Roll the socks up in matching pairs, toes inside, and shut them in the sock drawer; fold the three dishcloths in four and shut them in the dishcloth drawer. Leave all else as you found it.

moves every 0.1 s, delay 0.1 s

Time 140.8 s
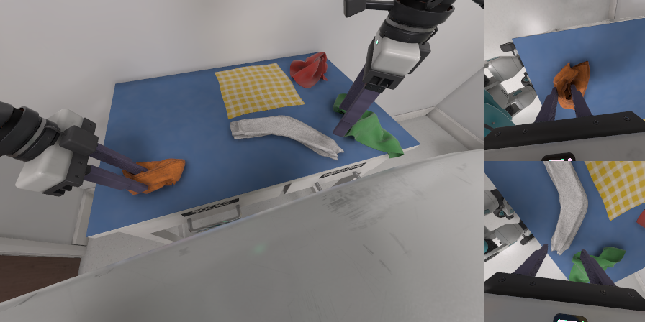C558 R562572319500600500544500590084e625526285 L444589286533594510471500596030e372534224 E481558

L500500500500500500497
hold
L500500500500500500497
hold
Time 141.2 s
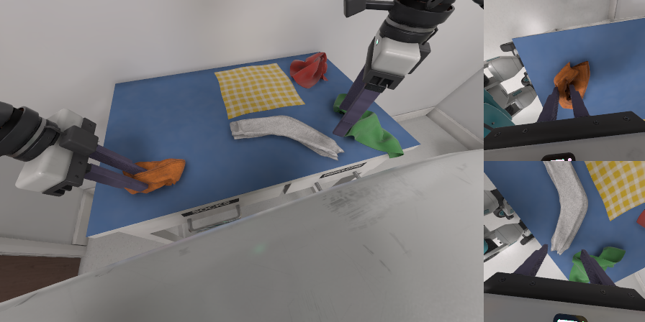C558 R562572319500600500544500590084e625526285 L444589286533594510471500596024e372534224 E481558

L500500500500500500497
hold
L500500500500500500497
hold
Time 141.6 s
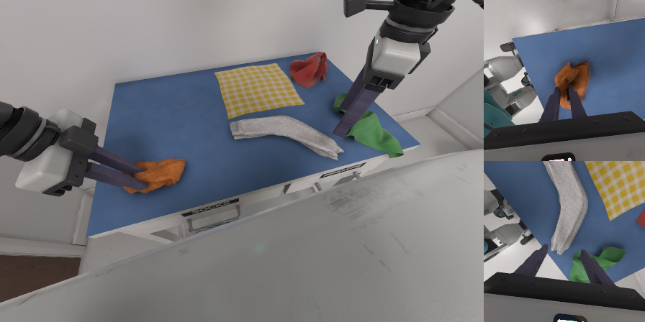C558 R562572319500600500544500590084e625526285 L444589286533594510471500596018e372534224 E481558

L500500500500500500497
hold
L500500500500500500497
L500498501
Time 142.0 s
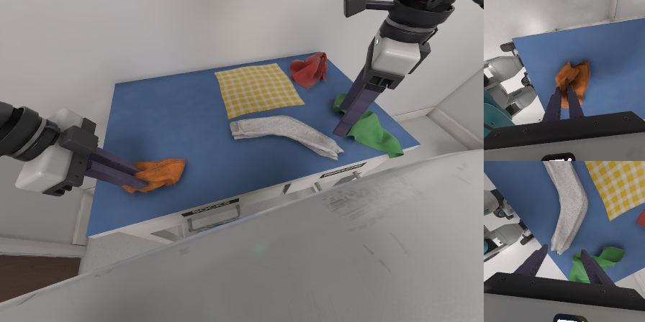C558 R562572319500600500544500590084e625526285 L444589286533594510471500596012e372534224 E481558

L501491502500501503497
L503482502499503506500
L505477503498503509497
L506477503497504510500
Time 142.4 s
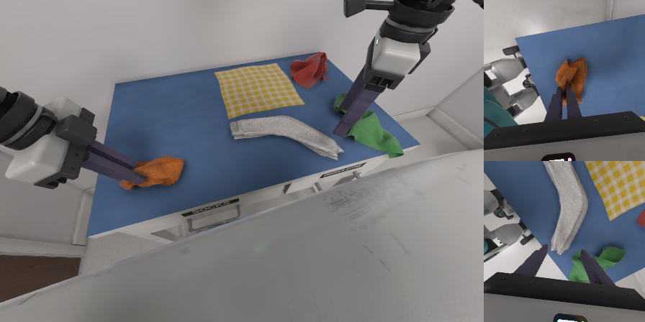C558 R562572319500600500544500590084e625526285 L445583287527596508473500596007e373531228 E481558

L508480504498506510500
L510483505498507510500
L513485506499507511500
L516486506499508511500
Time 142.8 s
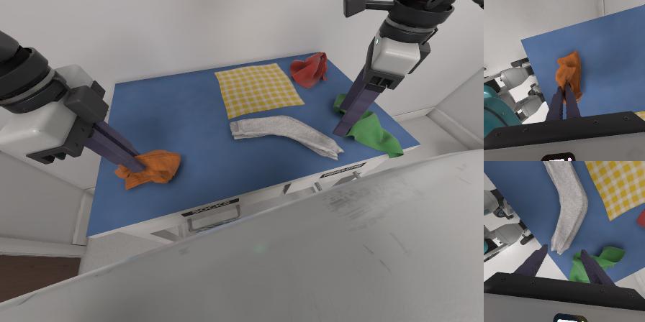C558 R562572319500600500544500590084e625526285 L449574289512599503482499598007e380524242 E481558

L517488506499509511500
L518490507499509512500
L519492507499509512500e535480528
L520496507499509511500e536475522
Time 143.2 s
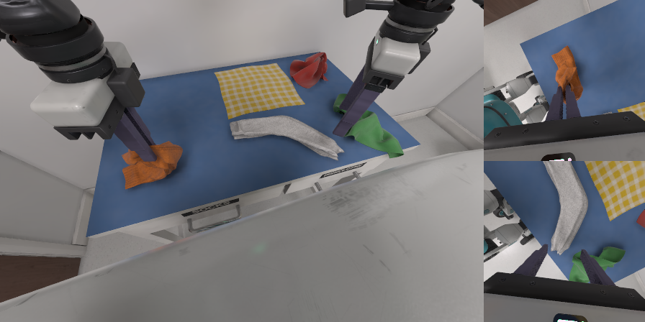C558 R562572319500600500544500590084e625526285 L456570291496600501494499600007e393516257 E481558

L521502507500509511500e537476519
L522507508501510512500e540478517
L524513509502510512500e543481516
L524516508502510511500e543491516
